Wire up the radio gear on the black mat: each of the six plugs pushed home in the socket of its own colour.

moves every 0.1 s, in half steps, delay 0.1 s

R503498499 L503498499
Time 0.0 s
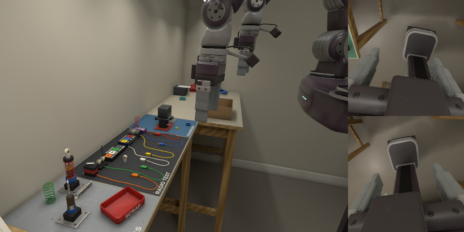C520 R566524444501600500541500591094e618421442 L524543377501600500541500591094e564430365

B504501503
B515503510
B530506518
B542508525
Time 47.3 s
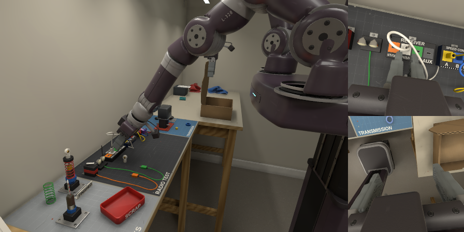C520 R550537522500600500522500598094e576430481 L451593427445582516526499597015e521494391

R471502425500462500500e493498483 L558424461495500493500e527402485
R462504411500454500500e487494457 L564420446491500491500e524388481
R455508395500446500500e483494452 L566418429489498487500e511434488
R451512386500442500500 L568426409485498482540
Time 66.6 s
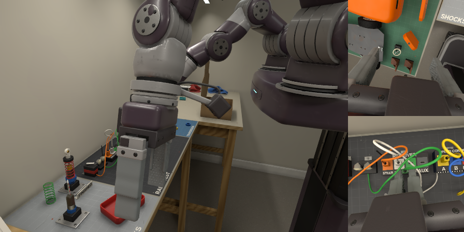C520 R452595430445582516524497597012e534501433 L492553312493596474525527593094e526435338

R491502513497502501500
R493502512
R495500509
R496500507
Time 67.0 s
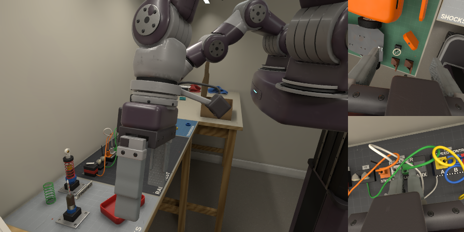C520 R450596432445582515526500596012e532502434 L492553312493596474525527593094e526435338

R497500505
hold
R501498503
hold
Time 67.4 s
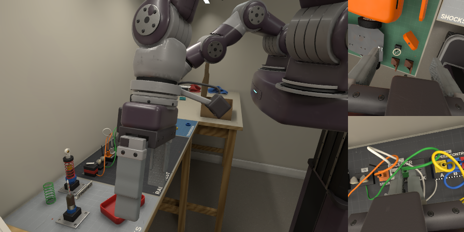C520 R448596433445582515526499597012e532503435 L492553312493596474525527593094e526436338

hold
hold
R504504502500502500500
R504510502
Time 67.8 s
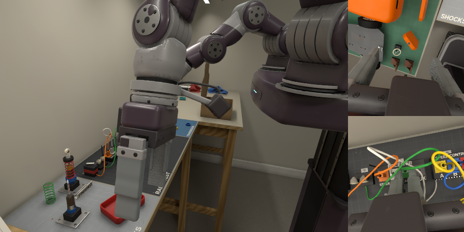C520 R448597433446582516527499596012e531503434 L492553312493596474525527593094e526435338

R504510502
R504506502
R504504502
R502504501
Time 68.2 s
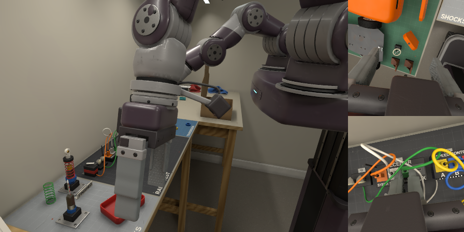C520 R449599434446582516527499596012e532505434 L492553312493596474525527593094e526435338

R502506501
R502508501
R504512502498500499500
R504516502
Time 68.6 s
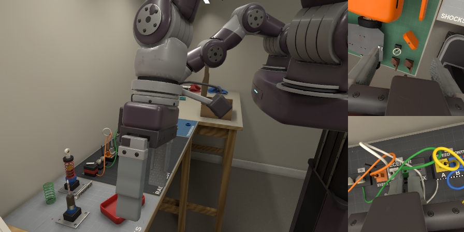C520 R449599433445582516527499596012e532506434 L492553311493596474525527593094e525436338

R507520504
R510526503
R511532504
R514534503
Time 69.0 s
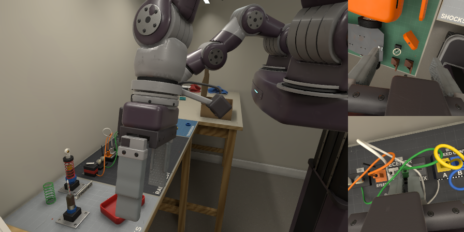C520 R448601433443581516527500596012e533509435 L492553311493596474525527593094e525436338

hold
hold
R511524504
R510514503498500492506
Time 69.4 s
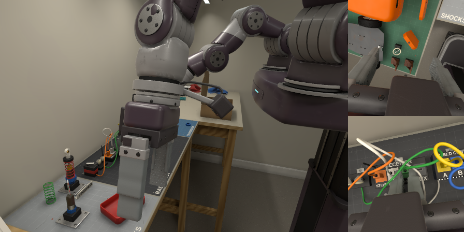C520 R448601433443580516527500596012e533510435 L493553311493596474525527593094e525436338

R507506504
R504498505
hold
hold
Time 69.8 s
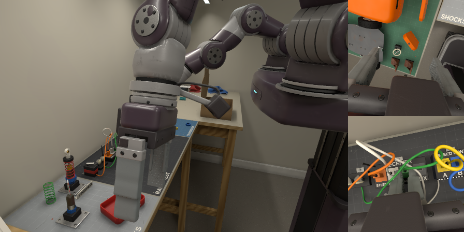C520 R448601433445582515527500596012e532508435 L492554311493596474525527593094e525436338

hold
R505498503501500498510
R505498503501500498503
R505494503
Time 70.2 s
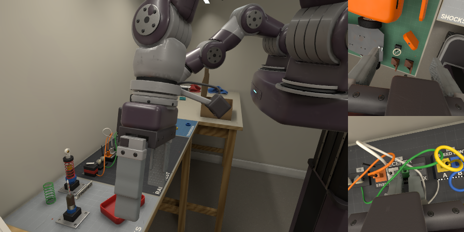C520 R449601434446583515527500596020e532507435 L492553312493596474525527593094e526435338

R507488499
R514480499
R523470496
R532458492
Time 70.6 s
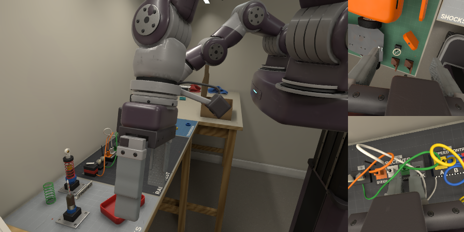C520 R451597433446583515527500596015e534503434 L492553312493596474525527593094e526435338

R540448490
R547442489
R552438488
R553438486500500500540e539432496 Le500502500
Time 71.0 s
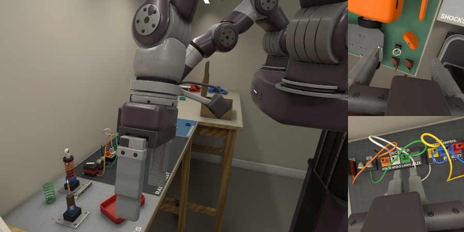C520 R461584430445582515527500596015e542490434 L492553312493596474525527593094e526436338

R553442486500502500540e537436495 Le502502501
R550452488498502499540
R542464489499500497540
R533474493501500498537
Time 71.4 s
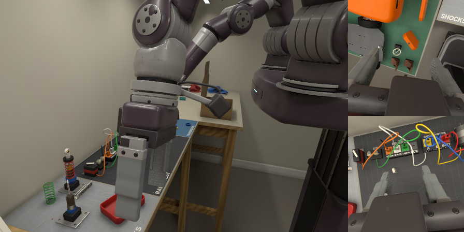C520 R471574427445582515527500596086e551478433 L492553312493596474525527593094e526436338

R523484496
R513492498
hold
hold
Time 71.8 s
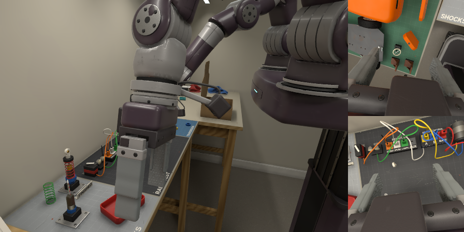C520 R474572426446582516527500596094e553476433 L492553312493596474525527593094e526436338

R504498502
hold
hold
hold
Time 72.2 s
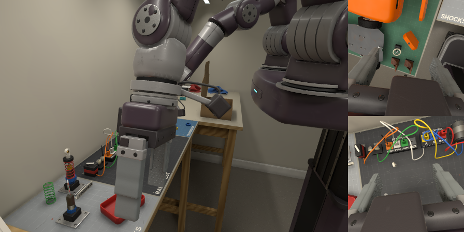C520 R474572427446582516527500596094e553476433 L492553312493596474525527593094e526436338

hold
hold
hold
hold
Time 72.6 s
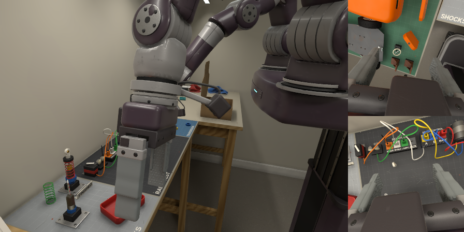C520 R474572427446583516527500596094e553476433 L492553312493596474525527593094e526436338

done
